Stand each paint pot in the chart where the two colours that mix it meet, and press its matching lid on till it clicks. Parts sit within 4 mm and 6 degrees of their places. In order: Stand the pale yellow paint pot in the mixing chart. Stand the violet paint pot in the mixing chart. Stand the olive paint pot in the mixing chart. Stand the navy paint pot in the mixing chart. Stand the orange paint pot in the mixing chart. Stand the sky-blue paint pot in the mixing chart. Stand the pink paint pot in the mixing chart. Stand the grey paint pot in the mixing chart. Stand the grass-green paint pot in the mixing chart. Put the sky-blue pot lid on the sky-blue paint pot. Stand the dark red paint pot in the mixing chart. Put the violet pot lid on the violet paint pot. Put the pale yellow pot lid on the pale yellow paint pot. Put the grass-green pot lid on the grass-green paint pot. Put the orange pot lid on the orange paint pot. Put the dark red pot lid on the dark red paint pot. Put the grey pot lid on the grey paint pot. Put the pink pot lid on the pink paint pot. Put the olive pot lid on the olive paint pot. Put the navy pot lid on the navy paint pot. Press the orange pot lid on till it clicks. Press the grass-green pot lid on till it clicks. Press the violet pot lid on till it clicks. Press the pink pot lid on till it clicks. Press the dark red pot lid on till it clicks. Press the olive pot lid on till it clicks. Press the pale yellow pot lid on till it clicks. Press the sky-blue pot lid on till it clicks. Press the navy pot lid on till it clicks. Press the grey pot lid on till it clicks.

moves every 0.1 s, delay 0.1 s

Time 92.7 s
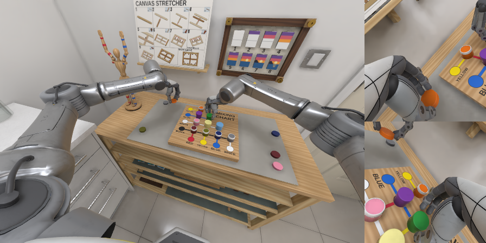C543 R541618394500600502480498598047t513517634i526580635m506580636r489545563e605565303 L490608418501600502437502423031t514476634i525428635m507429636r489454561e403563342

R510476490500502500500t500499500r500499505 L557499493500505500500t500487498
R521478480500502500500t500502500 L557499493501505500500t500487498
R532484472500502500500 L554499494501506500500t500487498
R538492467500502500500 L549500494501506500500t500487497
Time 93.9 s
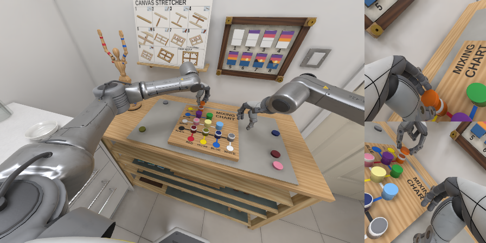C543 R578607362500600503489497599056t513515634i526587635m506587636r489543572e640556270 L531610414502600501426502433031t514476634i525428635m507429636r489454560e435566352

R540500465499502500500 Lt499487497
R540500465499502500500 Lt499487497
R540501465500502500500 Lt499487497
R538504466500502500500 Lt499487497
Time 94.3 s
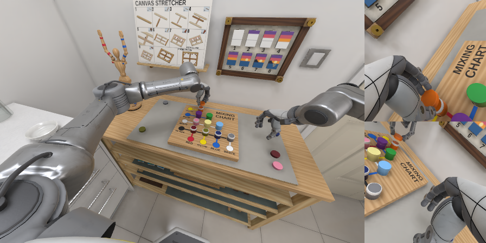C543 R595608347500600503492497600056t513515634i526587635m506587636r489543572e649553250 L531610414502600501426502433031t514476634i525428635m507429636r489454560e435566352

R531515472499502500500 Lt499487497
R522525479499502500500 Lt499487497
R512528488499502500500 Lt499487497
R505524495500502500500 Lt499487497
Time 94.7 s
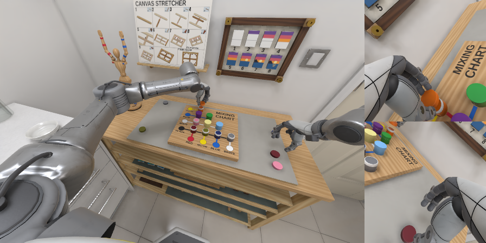C542 R609614336500600503495497600056t513515634i526587635m506587636r489543572e652551234 L531610415502600502426502433031t514476634i525428635m507429636r489454560e435566352

R501515498 Lt498487498
Lt498487498
Lt498487497
Lt498487497
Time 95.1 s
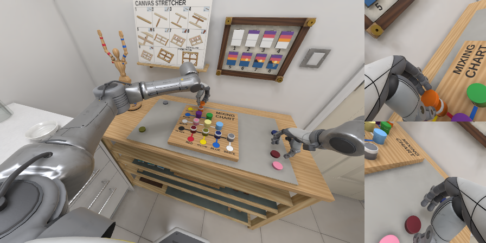C542 R610621334500600503497497600056t513515634i526587635m506587636r489543572e653554233 L531610414502600501426502433031t514476634i525428635m507429636r489454560e435566352

L499499499t498487497
Lt498487497
R498499500 L498499499t498487497
R497499500 L497499499t498487497
Lt498487497
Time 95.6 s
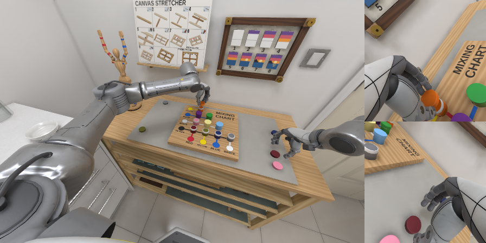C542 R610621334500600503497497600056t513515634i526587635m506587636r489543572e653554233 L531610414502600502426502433031t514476634i525428635m507429636r489454560e435566352

Lt498487497
Lt498487497
Lt498487497
R499503500t500503500i500497500m500496500 L499502500t497487497
R498514499t501505500i500495500m500495500 L498508500t497487497
R498521498i500495500m500495500 L498513500t497487497
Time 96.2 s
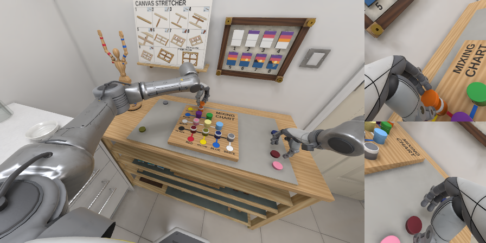C542 R610622335500600503497497600053t513516634i526585635m506584636r489543572e653554233 L531611415502600502426502433031t514476634i525428635m507429636r489454560e434566352

R499520499t501504500i500495500m500495500 L498513500t497487497
R499512499t501503500i500495500m500495500 L498511500t497487497
R499506499t501503500i500495500m500495500 L499508499t497487497
Rt500503500i500495500m500495500 L499505499t497487497
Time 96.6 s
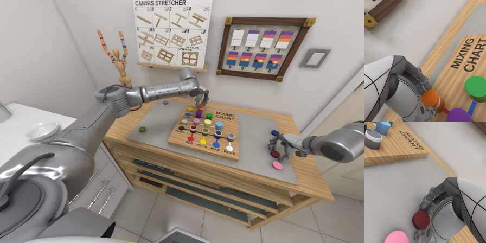C542 R610629334500600503497497600041t514521634i526578635m506578636r489543572e652558234 L530617415502600501426502433031t514476634i525428635m507429636r489454560e434569351

R499500499t501503500i500495500m500495500 L499504499t497487497
Rt501504500i500495500m500495500 Lt497487497
Rt501504500i500495500m500495500 L499501500t497487497
Rt500500501i500495500m500494500 Lt497487497
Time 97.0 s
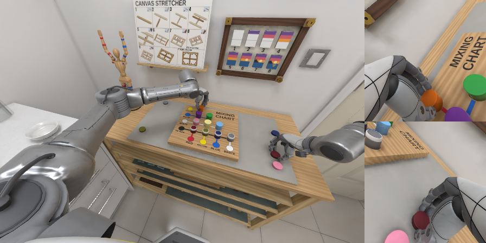C542 R610629334500600502497498600034t514522634i526572635m506572636r489543572e653558234 L531618415502600502426502433031t514476634i525428635m507429636r489454560e435571351

Rt500503500i499499500m500499499 Lt497487497
Rt501508499i499498499m500498498r500500498 Lt497487497
Rt501513498i499497499m500496498r500500497 Lt497487497
Rt501513497i499495498m500495498r500500497 Lt497487497
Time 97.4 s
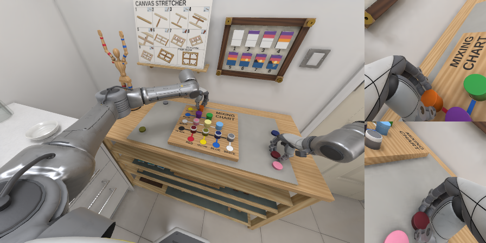C542 R610629334500600502497498600033t514522634i526571635m506571635r489543570e653558234 L531618415502600502426502433031t514476634i525428635m507429636r489454560e435571351

R499496500t501514497i499494498m500494498r500500497 Lt498493499i500503499m500504499
R499487500t501513497r500500497 Lt500499500i500501500m500501500
R498474500t501513498r500500497 L499499499500499500500t500501500i500499500m500499500
R498463499500499500500t501512498r500500497
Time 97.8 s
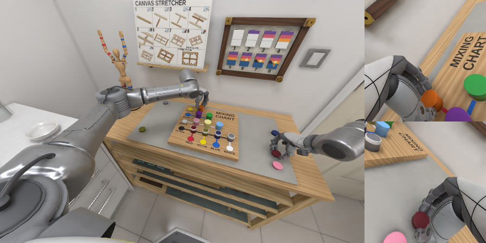C542 R610626334500600502497498600031t514524634i525571635m506570635r489543566e652557234 L531618415502600501426502433033t514477634i526428635m507429636r489454560e435571351

R491458502500498500500t501512498r500501497 Li500498500m500499500
R478460507500497500500t501513498r500501497 L499499499t500501500m500499500
R465469512t501513498r500501497 L499498499t499504500i500495500m500495500
R456482515500498500500t500513498r500501498e492501538 Lt499507500i500491500m500488499r500502505
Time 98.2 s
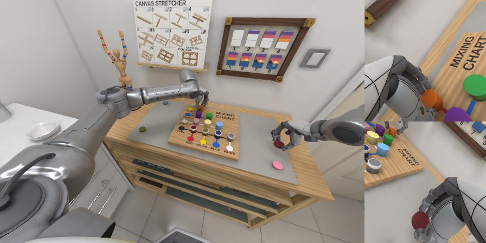C542 R604610337500600503494497600031t514523634i525571635m506570635r489544563e652551235 L531618415501600502426502432036t514478634i526426635m507427636r489454560e435571351

R450492517500498500500t500513497e488504546 L499493500t499509500i500489500m500487500r500503507
R448497517500497500500t500513497r500502499e485509549 L499485499500498500500t499505500i500492500m500491500r500503507
R448499517500497500500t500513497 L493478502500496500500r500501506
R449499517500498500500t500513498 L482475507501496500500t500499500
